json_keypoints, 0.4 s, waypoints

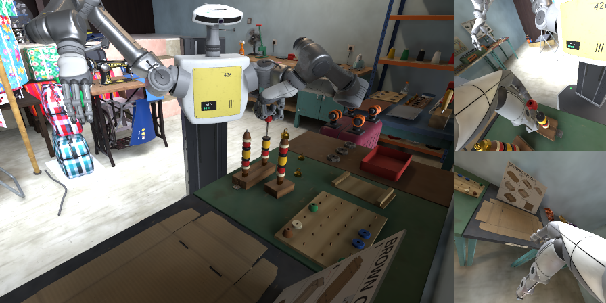R 424 -473 1079, 0 0 -100, 100 0 0, 104, tips 9 -10 133, 25 112 135, 7 113 135, -11 113 131. L 456 67 1006, -22 7 -97, 31 95 0, 10, tips 17 -32 122, 18 -69 124, 7 -47 73, -11 -44 64. Base. Camera 1205 -360 1305, -84 31 -44, 34 94 1
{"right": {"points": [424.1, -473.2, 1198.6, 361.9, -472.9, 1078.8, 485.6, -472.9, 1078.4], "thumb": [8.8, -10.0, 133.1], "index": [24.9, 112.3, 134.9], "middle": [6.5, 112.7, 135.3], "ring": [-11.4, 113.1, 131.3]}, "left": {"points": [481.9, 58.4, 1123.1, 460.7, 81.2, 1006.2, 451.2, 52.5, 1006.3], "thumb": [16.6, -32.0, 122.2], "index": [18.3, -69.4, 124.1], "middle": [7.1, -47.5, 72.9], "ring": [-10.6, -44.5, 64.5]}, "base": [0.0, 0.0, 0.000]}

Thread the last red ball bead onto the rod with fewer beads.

{"right": {"points": [423.9, -473.0, 1198.6, 361.9, -472.9, 1078.7, 485.6, -472.8, 1078.6], "thumb": [8.8, -9.9, 133.1]}, "left": {"points": [481.7, 58.1, 1079.7, 459.0, 76.0, 962.8, 452.7, 57.0, 962.8], "thumb": [15.7, -35.5, 121.1], "index": [18.0, -65.9, 122.5], "middle": [7.1, -47.6, 72.6], "ring": [-10.6, -44.5, 64.6]}, "base": [0.1, 0.0, 0.000]}
